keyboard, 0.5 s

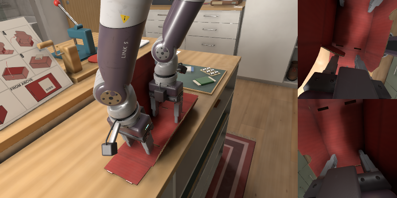R 30 393 518, -1 100 0, -86 0 51, 70. L -52 383 380, 14 96 25, 86 1 -52, 50. Base. Camera 407, -4 53 84, 100 7 0

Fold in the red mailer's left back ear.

R> x1 L> d23 r3 w27 j1 x1
